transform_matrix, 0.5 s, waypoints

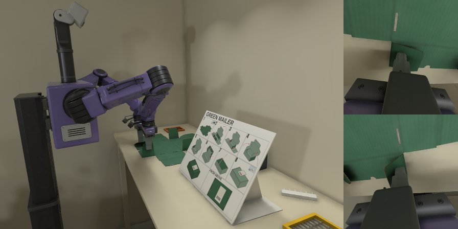R 398 -12 53, 2 12 -99, -14 -98 -12, 0. L 425 190 30, -2 -15 -99, -14 -98 16, 0. Base. Camera -21 -1144 476, 44 88 -21, 89 -45 -4
right matrix: 0.990 -0.142 0.020 0.398 -0.143 -0.983 0.118 -0.012 0.003 -0.119 -0.993 0.053; gripper: 0.000
left matrix: 0.991 -0.135 -0.024 0.425 -0.137 -0.979 -0.154 0.190 -0.002 0.156 -0.988 0.030; gripper: 0.000
base: 0.000 0.000 0.000

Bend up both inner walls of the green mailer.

right matrix: 0.989 -0.142 0.031 0.423 -0.143 -0.990 0.008 -0.130 0.030 -0.012 -0.999 0.065
left matrix: 0.991 -0.137 -0.004 0.466 -0.137 -0.990 -0.034 0.295 0.001 0.034 -0.999 0.067
